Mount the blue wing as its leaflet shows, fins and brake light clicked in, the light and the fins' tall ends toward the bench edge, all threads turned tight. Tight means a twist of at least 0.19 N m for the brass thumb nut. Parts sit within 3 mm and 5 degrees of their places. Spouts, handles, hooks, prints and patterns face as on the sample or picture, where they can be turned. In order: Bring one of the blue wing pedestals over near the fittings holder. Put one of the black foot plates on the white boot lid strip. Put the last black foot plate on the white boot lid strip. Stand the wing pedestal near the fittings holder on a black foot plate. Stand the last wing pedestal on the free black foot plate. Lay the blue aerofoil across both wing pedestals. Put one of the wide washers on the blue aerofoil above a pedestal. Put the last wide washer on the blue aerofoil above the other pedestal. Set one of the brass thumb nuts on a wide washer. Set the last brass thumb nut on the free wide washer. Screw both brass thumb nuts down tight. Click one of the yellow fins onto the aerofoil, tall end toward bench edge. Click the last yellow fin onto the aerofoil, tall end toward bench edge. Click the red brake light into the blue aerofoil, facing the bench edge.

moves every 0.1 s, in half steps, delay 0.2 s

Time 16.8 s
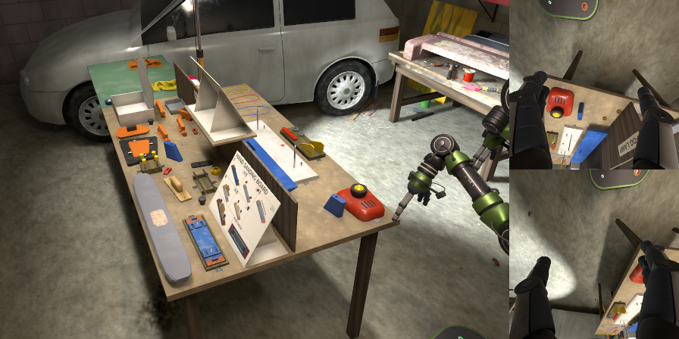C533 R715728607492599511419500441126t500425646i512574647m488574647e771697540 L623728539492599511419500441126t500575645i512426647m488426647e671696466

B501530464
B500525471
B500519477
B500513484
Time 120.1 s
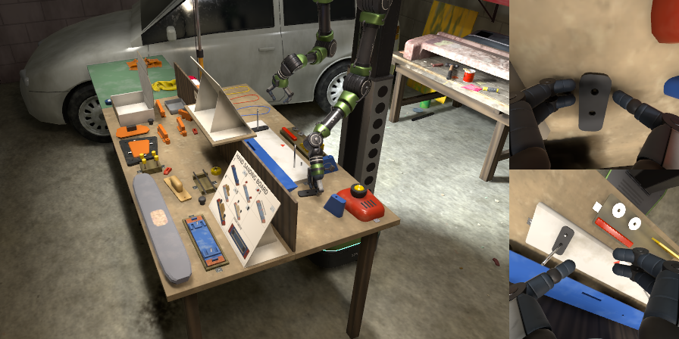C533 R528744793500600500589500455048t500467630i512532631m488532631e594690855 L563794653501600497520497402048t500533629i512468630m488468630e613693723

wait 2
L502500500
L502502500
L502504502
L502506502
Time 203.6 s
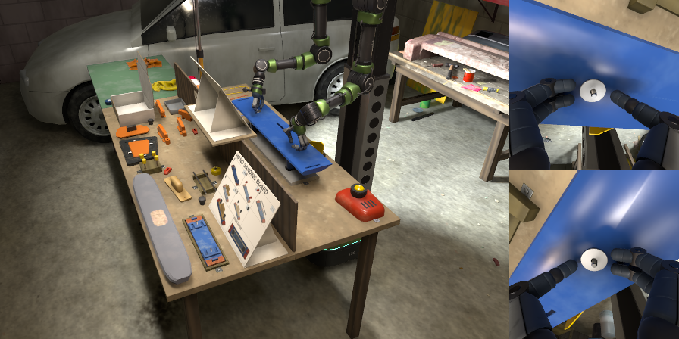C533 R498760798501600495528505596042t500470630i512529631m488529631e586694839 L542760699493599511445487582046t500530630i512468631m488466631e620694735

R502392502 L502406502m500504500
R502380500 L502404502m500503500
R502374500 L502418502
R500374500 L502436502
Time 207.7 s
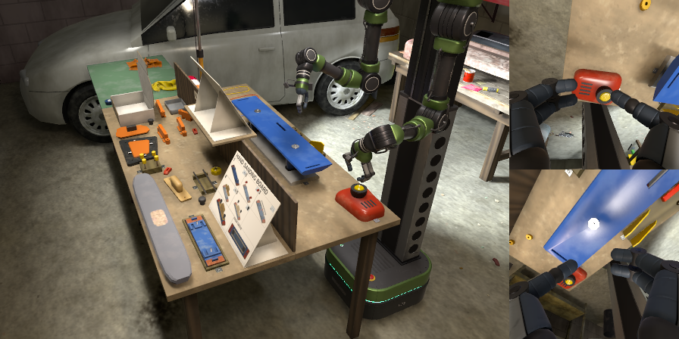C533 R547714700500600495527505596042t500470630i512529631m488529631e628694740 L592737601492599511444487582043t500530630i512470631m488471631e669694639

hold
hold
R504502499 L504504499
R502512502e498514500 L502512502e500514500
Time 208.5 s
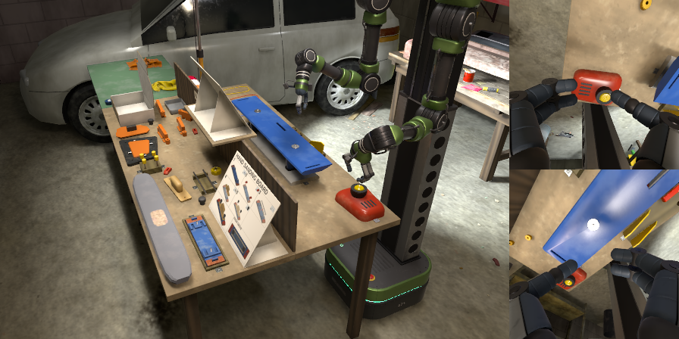C533 R547716700501600495527505596042t500470630i512529631m488529631e628696740 L591738602493599511444487582043t500530630i512470631m488471631e669696639

R502564502e504556501 L502566500e500556500
R502558500e500556500 L502558500e500556500
R502554500e500556500 L502554502e500556500
R502554502e498556500 L502554502e500556500
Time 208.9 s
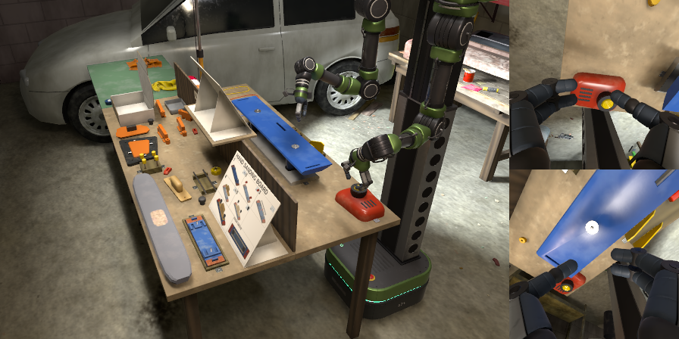C533 R547726701501600495527505596042t500470630i512529631m488529631e628704741 L591748602493599511444487582043t500530630i512470631m488471631e669704639

R502554502e498556500 L502554502e500556500
R502554502e498556500 L500554502e500556500
R502554500e498556500 L502556502e500556500
R502554500e498556500 L502556502e500556500
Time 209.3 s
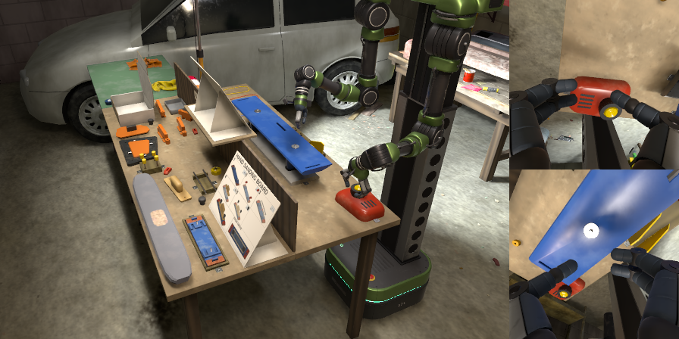C533 R547735701501600495527505596042t500470630i512529631m488529631e628713741 L591757602493599511444487582043t500530630i512470631m488471631e669713639

R500556502e500556500 L502556500e500556500
R500554502e498556500 L502554500e500556498
R502550502e498556498 L500550500e498556498
R502540502e494556499 L500540502e498556498
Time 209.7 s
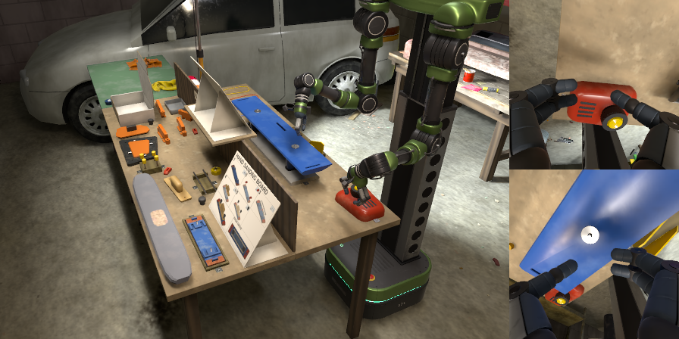C533 R547744700501600495527505596042t500470630i512529631m488529631e628722741 L591766602493599511444487582043t500530630i512470631m488471631e669722639

R502526500e494542499 L500526502e498540498
hold
hold
R502502502
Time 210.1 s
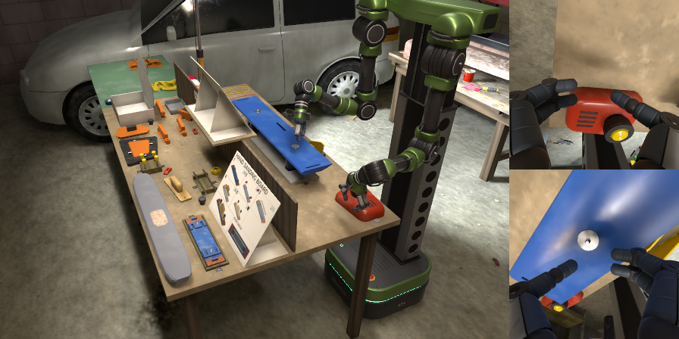C533 R547751701500600495527505596042t500470630i512529631m488529631e628731740 L591774602493599511444487582043t500530630i512470631m488471631e669731639

hold
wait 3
Rt500493506i500506506m500507506
Rt500478515i500521515m500521515
Rt500464516i500531516m500531516
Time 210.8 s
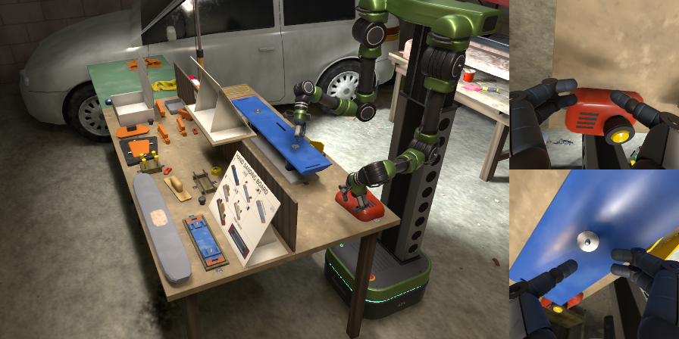C533 R547752701501600495527505596043t500469630i512530631m488529631e628732740 L591774602493599511444487582043t500530630i512470631m488471631e669732639

Rt500464509i500533510m500533510
Rt500477502
Rt500488499i500513500m500513500
Ri500507499m500507499
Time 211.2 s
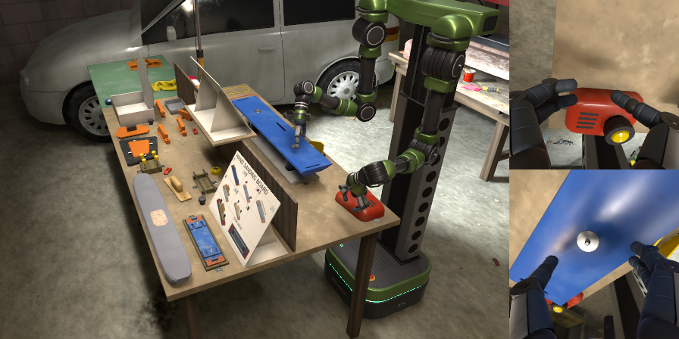C533 R547752701501600495527505596114t500432646i512564647m488564647e628732740 L591774602493599511444487582043t500530630i512470631m488471631e669732639

Rt500498500
R501498496t500506500i500495500m500495500
R499494480t500512500i500488500m500488500
R495488458t500512500i500488500m500488500
R490480431502502500500t500511500i500489500m500489500
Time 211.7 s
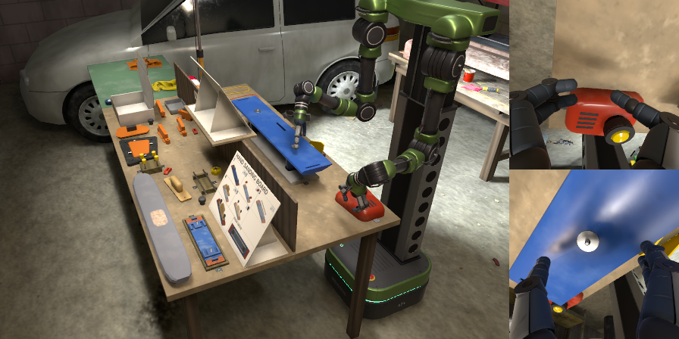C533 R547752700501600495527505596126t500426646i512572647m488572647e628732740 L591774602493599511444487582043t500530630i512470631m488471631e669732639

R486476409t500511500i500489500m500489500
R483474391502504502500t500511500i500489500m500489500
R481476381t500511500i500489500m500489500
R482480375500504502500t500511500i500489500m500489500
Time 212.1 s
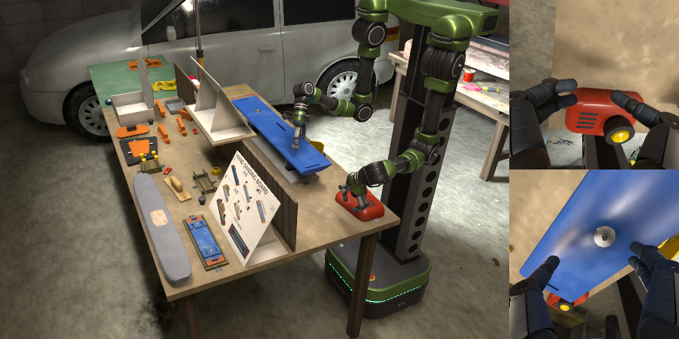C533 R545749691501600496528504596099t500441646i512557647m488557647e622732739 L591774602493599511444487582043t500530630i512470631m488471631e669732639

R482484375500504500500t500511500i500489500m500489500
R482488375500504500500t500511500i500489500m500489500
R482492375500504500500t500511500i500489500m500488500
R482498373t500512500i500488500m500488500
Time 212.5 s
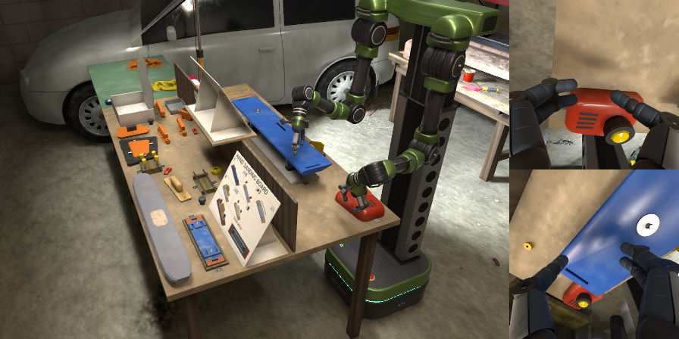C533 R542746672500600497530503595072t500454646i512544647m488544647e612731732 L591774602493599511444487582043t500530630i512470631m488471631e669732639

R482502373500504502500t500502500i500499500m500499500
R482512375t500505499i500495499m500496499
R483524379500504502500t500505500i500496500m500496500
R484544387t500504499i500496499m500496499
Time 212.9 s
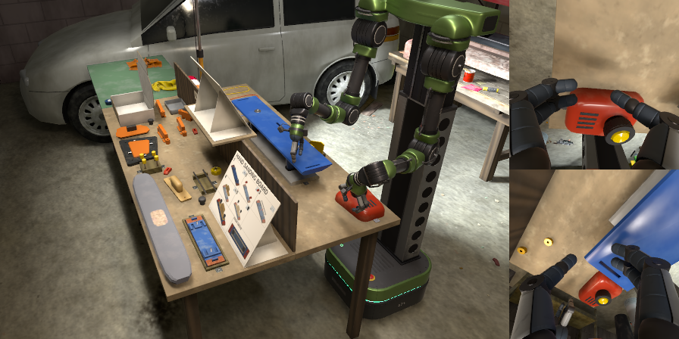C533 R539746652501600498532502595049t500466646i512532647m488532647e602728721 L591774602493599511444487582043t500530630i512470631m488471631e669732639

R484560395500502500500t500506499i500495499m500495499 L502498502
R486578407500502500500t500502500i500498500m500499500
R488590417t500504500i500497500m500497500
R489598425500502502500t500501500i500499500m500499500
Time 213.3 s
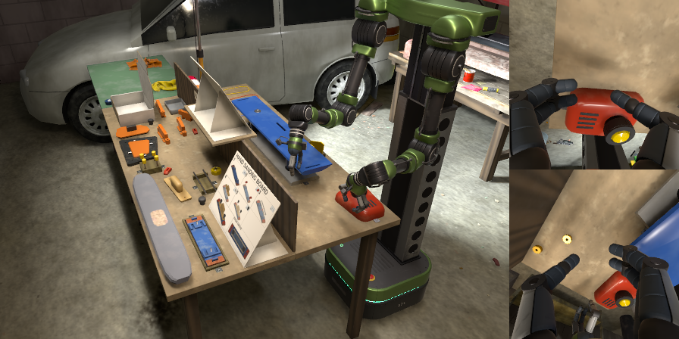C533 R536752633500600499533501594041t500470645i512529646m488529646e597723710 L591774602493599511444487582043t500530630i512470631m488471631e669732639

R490602429500502502500t500499500i500501500m500500501
R491602437i500501500m500501500
R493598448
R494582466498502500500
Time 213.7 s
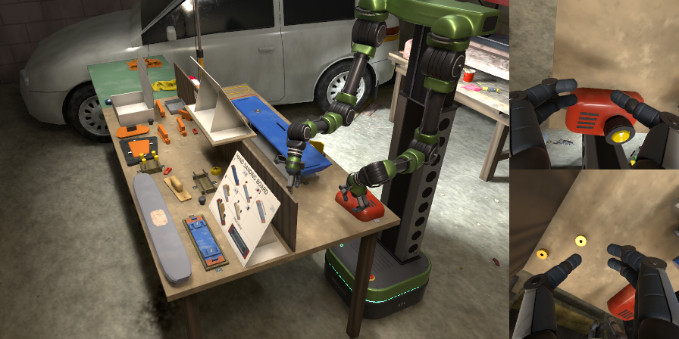C533 R533766619500600500534500594037t500473645i512527646m488527646e593719703 L591774602493599511444487582043t500530630i512470631m488471631e669732639

R497564484
R499538496
hold
hold
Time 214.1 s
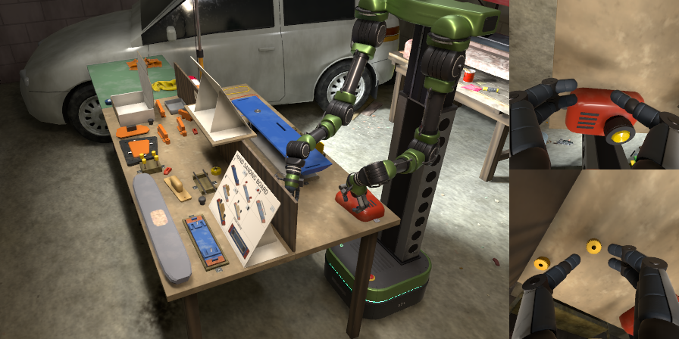C533 R532781612501600500535500594039t500471645i512528646m488528646e591715697 L591774602493599511444487582043t500530630i512470631m488471631e669732639

hold
R500500502
hold
hold
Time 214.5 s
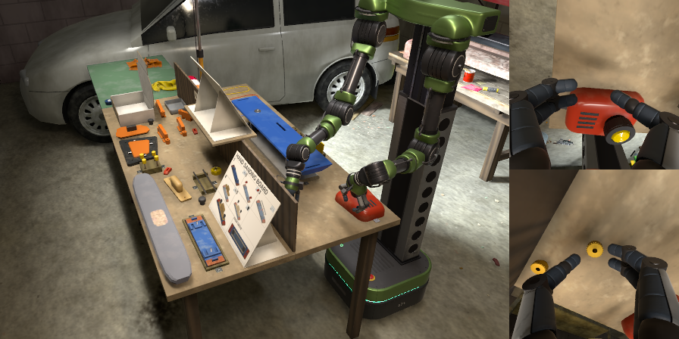C533 R532783612500600500535500594039t500471645i512528646m488528646e590715697 L591774602493599511444487582043t500530630i512470631m488471631e669732639

R500506502
R500520502
R501532504
R501536504502500502500
R500530502
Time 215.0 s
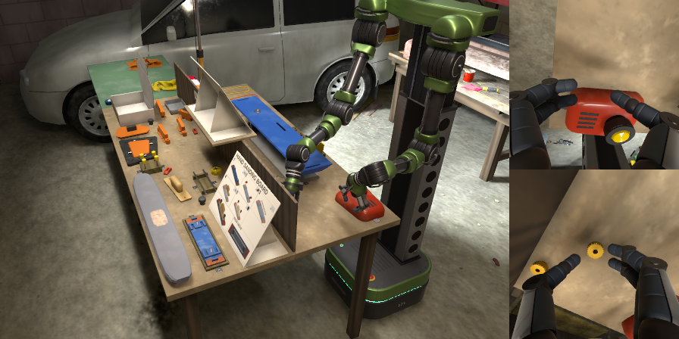C533 R532784612500600500535500594039t500471645i512528646m488528646e590715696 L591774602493599511444487582043t500530630i512470631m488471631e669732639

hold
hold
hold
hold
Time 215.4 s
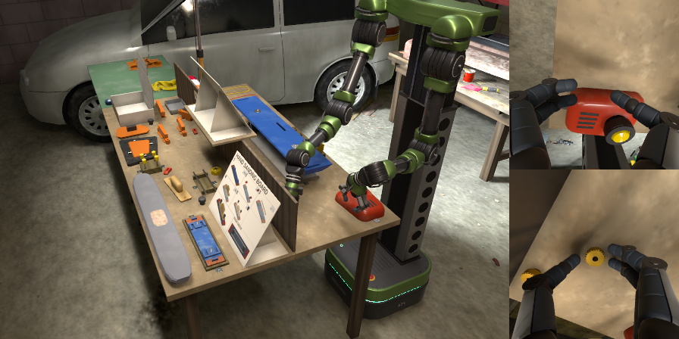C533 R532790612500600501535499594039t500471645i512528646m488528646e589714695 L591774602493599511444487582043t500530630i512470631m488471631e669732639

hold
hold
R501498504
R501498506
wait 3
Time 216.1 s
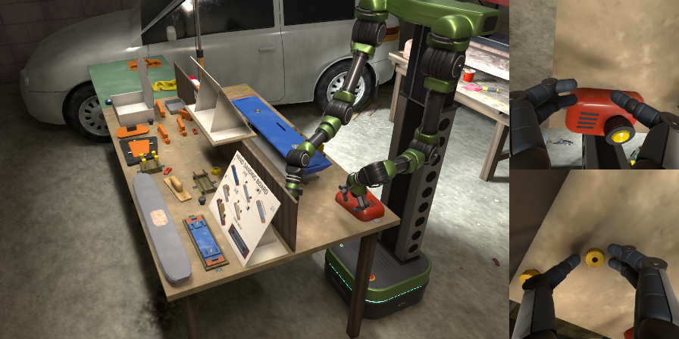C533 R532790612500600501535500594039t500471645i512528646m488528646e590714695 L591774602493599511444487582043t500530630i512470631m488471631e669732639

hold
Rt500504500i500496500m500496500
hold
Rt500504500i500496500m500496500
Rt500504500i500496500m500496500
Rt500504500i500496500m500496500
Rt500504500i500496500m500496500
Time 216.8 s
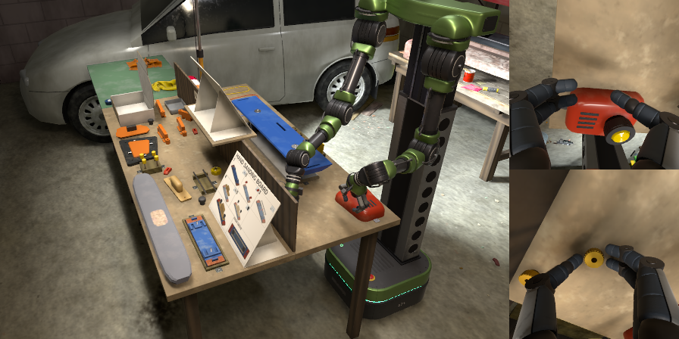C533 R532790612500600501535499594029t500476645i512523646m488523646e590714695 L591774602493599511444487582043t500530630i512470631m488471631e669732639

Rt500504500i500496500m500496500
Rt500504500i500496500m500496500
Rt500504500i500496500m500496500
Rt500499500i500496500m500501500
Ri500499500m500501500
Rt500504499i500498499m500497499
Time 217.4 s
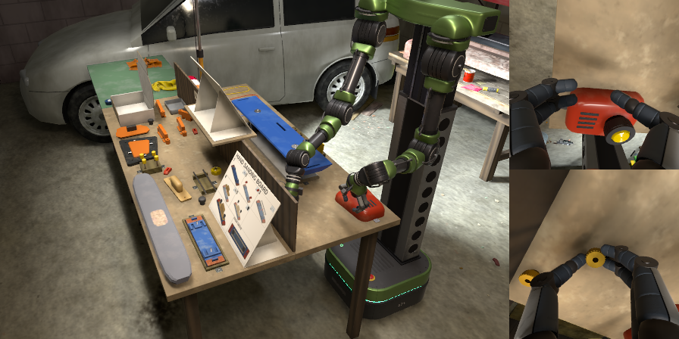C533 R532790612500600501535500594020t500481645i512518646m488519647e590714695 L591774602493599511444487582043t500530630i512470631m488471631e669732639

Rt500509497i500496498m500493498
Rt500507498i500497499m500495499
R500490502t500504499
R500476502t500505499i500496499m500495499
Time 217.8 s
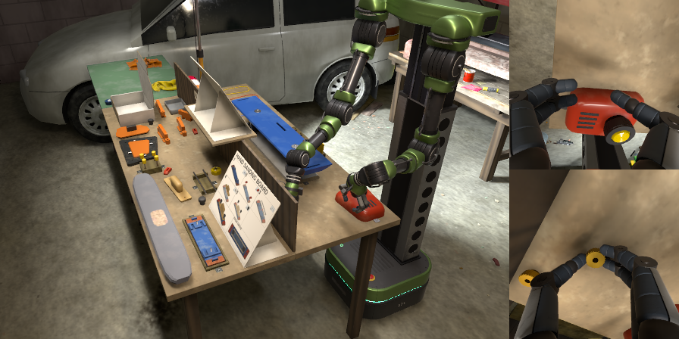C533 R532790612500600501535499594019t500482645i512517646m488519646e590714695 L591774602493599511444487582043t500530630i512470631m488471631e669732639

R500464502t500506498i500495498m500494498
R502452502
R502458502m500493498
Rt500507498i500494499
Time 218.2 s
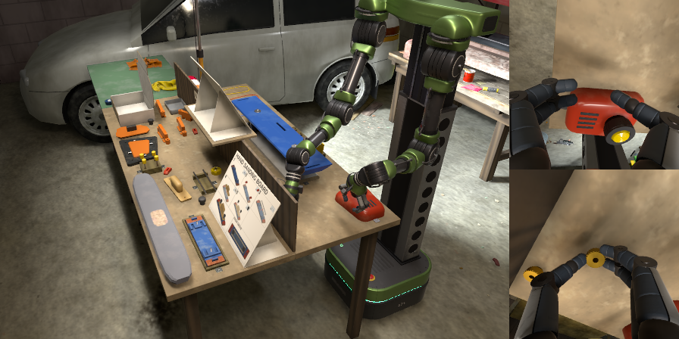C533 R532787612500600501535500594018t500482645i512517646m488519646e590715696 L591774602493599511444487582043t500530630i512470631m488471631e669732639

Rt500509497i500494498m500492497
R500494502t500510497i500493498m500491497
hold
hold
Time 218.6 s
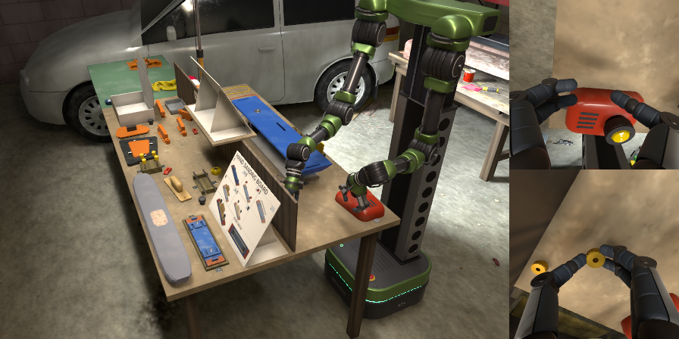C533 R532782612500600501535500594018t500482645i512516646m488518646e591715697 L591774602493599511444487582043t500530630i512470631m488471631e669732639

R498482523
R493466544
R489444575
R484428596
R483416613500502498500
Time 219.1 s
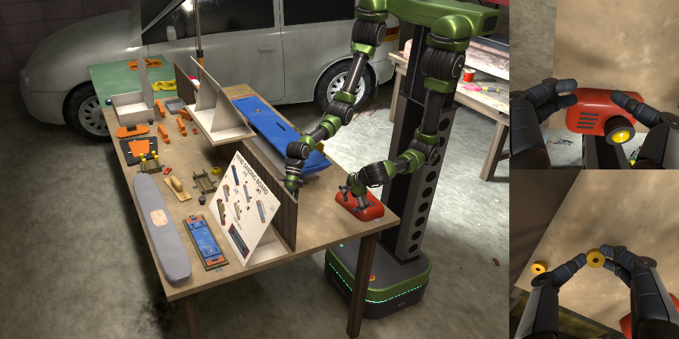C533 R532780614500600501535499594018t500482645i512516646m488518646e591717699 L591774602493599511444487582043t500530630i512470631m488471631e669732639

R482412619
R480408621
R480410621
R479414625502500500500
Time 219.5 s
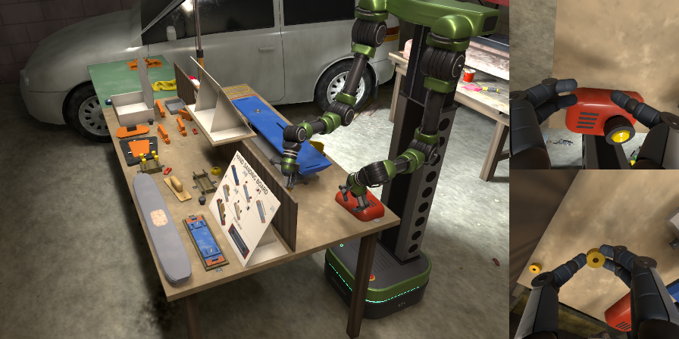C533 R529768630500600500536500593018t500482645i512516646m488518646e595722709 L591774602493599511444487582043t500530630i512470631m488471631e669732639

R478424632504502499500
R477436638
R478452642
R477468646
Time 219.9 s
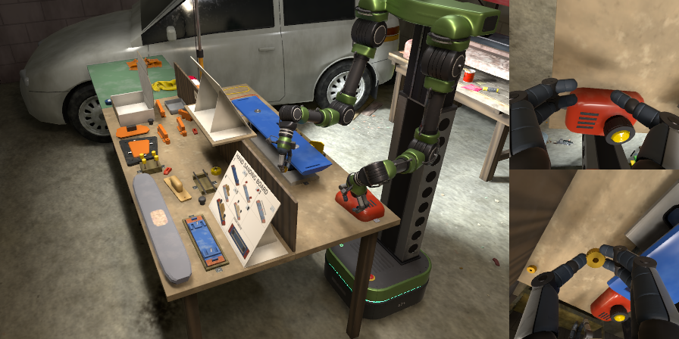C533 R526756647500600500536500593018t500482645i512516646m488518646e596725718 L591774602493599511444487582043t500530630i512470631m488471631e669732639

R475482648
R475490650502502500500
R475494650
R475498650
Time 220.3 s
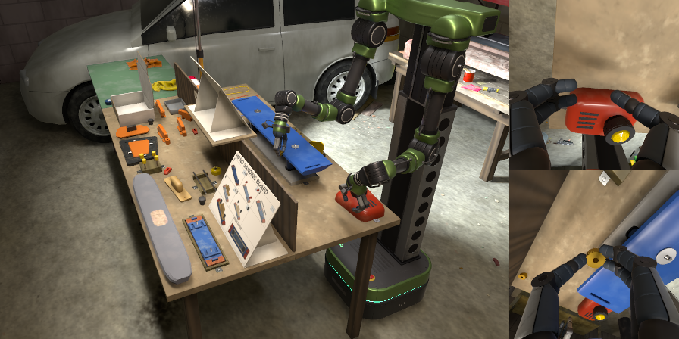C533 R521749673500600501537499593018t500482645i512516646m488518646e598727726 L591774602493599511444487582043t500530630i512470631m488471631e669732639

R475498648504502499500
R475498648
R477498648
R477500650
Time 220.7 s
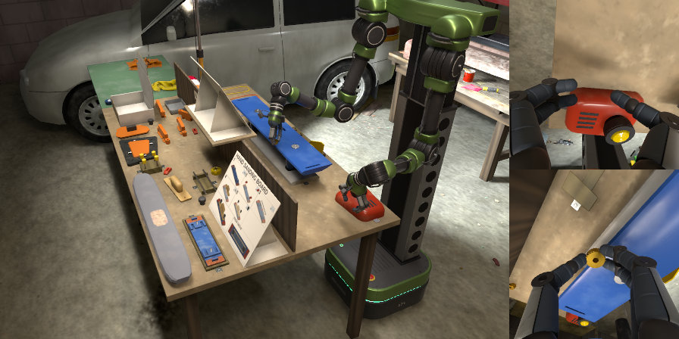C533 R517748697500600501538499593018t500482645i512516646m488518646e599729733 L591774602493599511444487582043t500530630i512470631m488471631e669732639

R477498648
R475498648502502498500
R475498648
R475498650
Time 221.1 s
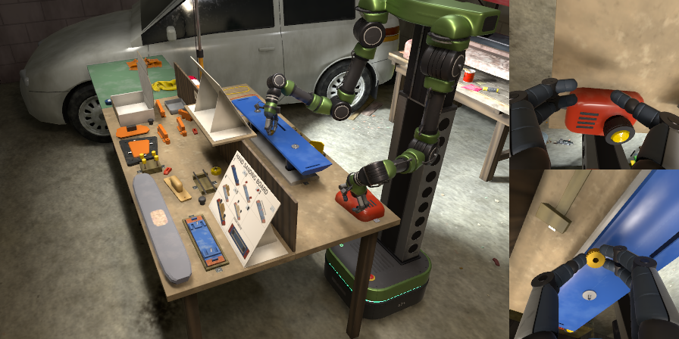C533 R513748720501600502538498592018t500482645i512516646m488518646e598728738 L591774602493599511444487582043t500530630i512470631m488471631e669732639

R477498650
R477496648
R477498648504502499500
R477498648
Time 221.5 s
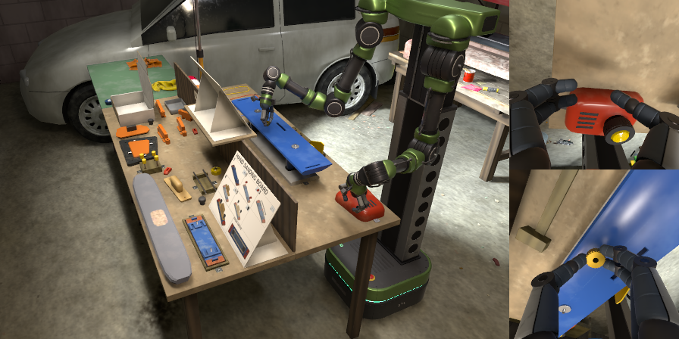C533 R509748744501600502539497592018t500482645i512516646m488518646e593727745 L591774602493599511444487582043t500530630i512470631m488471631e669732639

R477498648
R479496646
R477496638
R482496617
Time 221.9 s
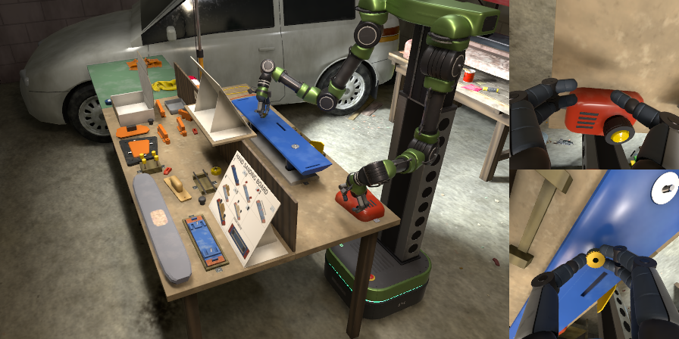C533 R505749768502600503540496592018t500482645i512516646m488518646e586723754 L591774602493599511444487582043t500530630i512470631m488471631e669732639

R487496590
R493496556502502502500
hold
hold
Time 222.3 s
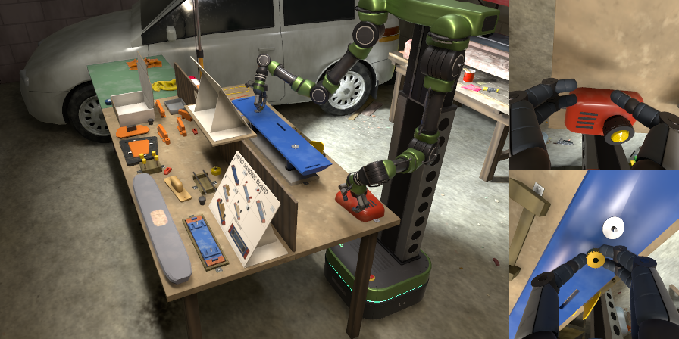C533 R501749788502600503540496592018t500482645i512516646m488518646e580718763 L591774602493599511444487582043t500530630i512470631m488471631e669732639

hold
hold
hold
hold
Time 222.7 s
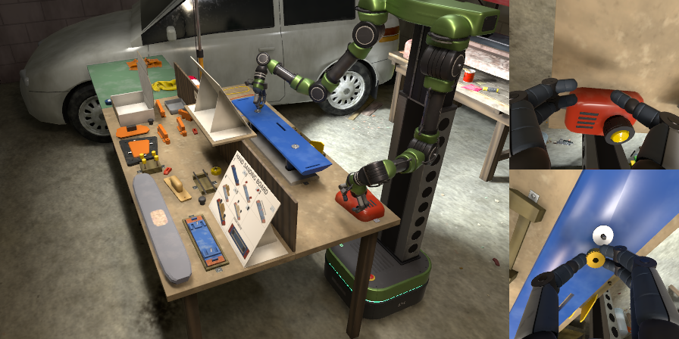C533 R501748792502600504541496591018t500482645i512516646m488518646e579717765 L591774602493599511444487582043t500530630i512470631m488471631e669732639

hold
R503498495
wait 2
R504496497
hold
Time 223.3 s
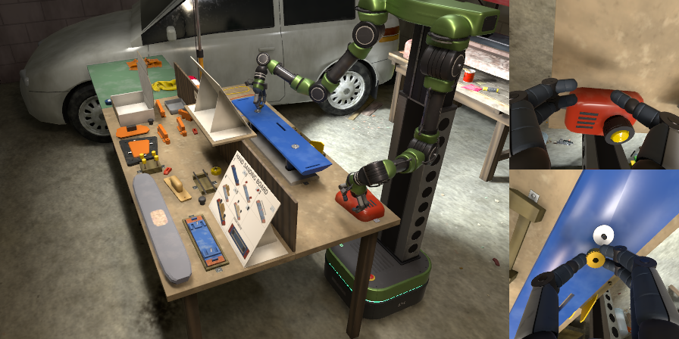C533 R501749791502600504541495591018t500482645i512516646m488518646e579717764 L591774602493599511444487582043t500530630i512470631m488471631e669732639

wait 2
Lt500502502i500499502m500498502
Lt500512511i500489510m500489510
Lt500528516i500473516m500473516
Lt500537514i500466514m500467514
Lt500532506i500471507m500471507
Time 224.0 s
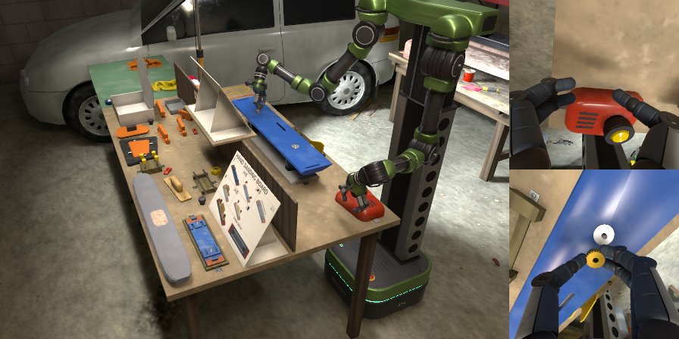C533 R501748791502600504541495591018t500482645i512516646m488518646e579717764 L591774602493599511444487582056t500537636i512464637m488464637e669732639

hold
Lt500508499i500490499m500489499
hold
hold
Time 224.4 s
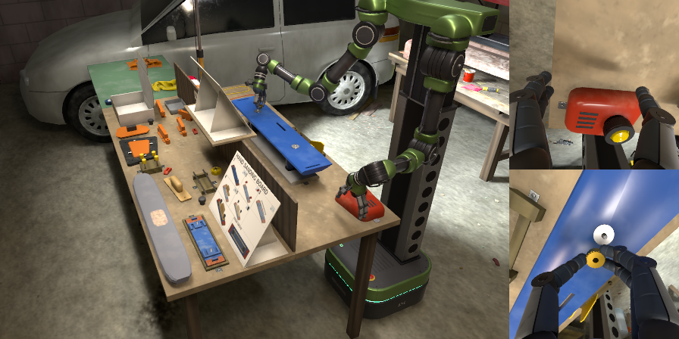C533 R501748791502600504541495591018t500482645i512516646m488518646e579717764 L591774602493599511444487582125t500573646i512431648m488431647e669732639

L500500498494508511500t500491500i500509500m500509500
L493500497487518520500t500488500i500512500m500512500
L483502493480536528500t500489500i500511500m500511500
L472502491475554531500t500490499i500510499m500510499
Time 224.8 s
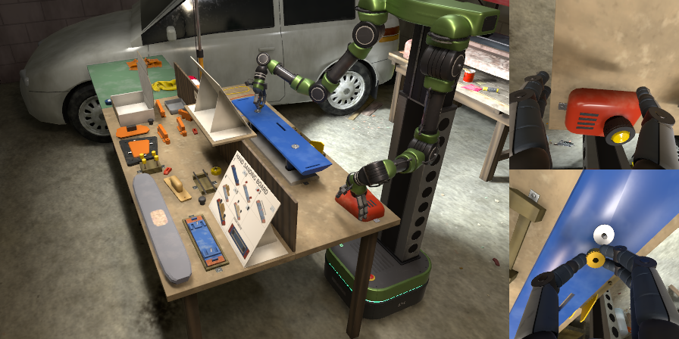C533 R501748791502600504541495591018t500482645i512516646m488518646e579717764 L591774602490599509446487583122t500570646i512431647m488431647e669732639

L465504488471566529500t500489500i500510500m500511500
L461504488466570528500t500489500i500511500m500511500
L459504487462570525500t500488500i500511500m500512500
L459504489457570524500t500489500i500511500m500511500
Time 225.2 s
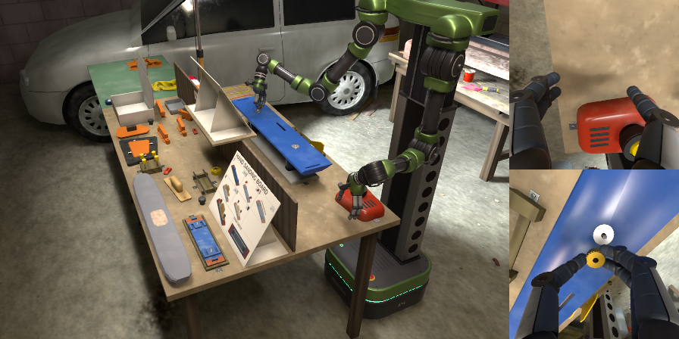C533 R501748791502600504541495591018t500482645i512516646m488518646e579717764 L586775600476597501474493596094t500556646i512445647m488445647e669732639

L459504489455568520500t500489500i500511500m500511500
L459504489452566516500t500489500i500511500m500512500
L459504487451564511500t500489500i500512500m500512500
L457504487450564505500t500488500i500512500m500512500
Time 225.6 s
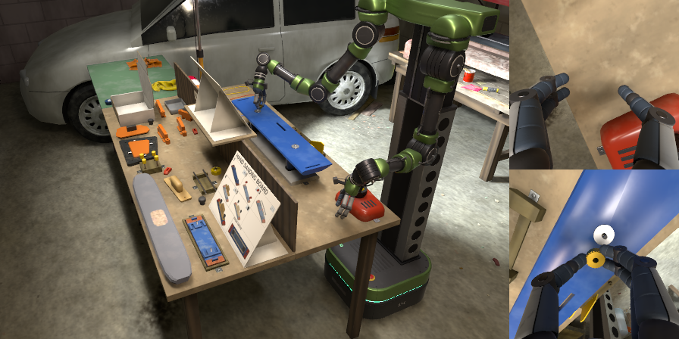C533 R501748791502600504541495591018t500482645i512516646m488518646e579717764 L579775598462592490511515598068t500543646i512458647m488458647e667732638

L457504487449564499500t500488500i500512500m500512500
L455504487450562494500t500497499i500502499m500502499
L455502487452562490500t500494499i500505499m500505499
L455502485453560488500t500499500i500501500m500501500
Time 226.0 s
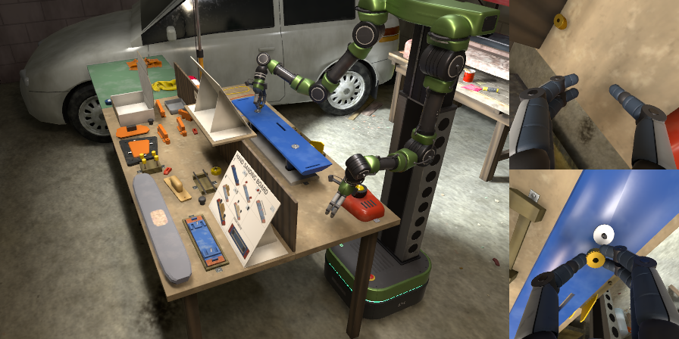C533 R501748791502600504541495591018t500482645i512516646m488518646e579717764 L572776596454587480543541580041t500530646i512471647m488471647e664732636

L457502487455560484500t500495500i500504500m500504500
L457502485454560482500t500498500
L455502485457562477500t500498500m500501500
L455502485461562474500t500495499i500504499m500504499
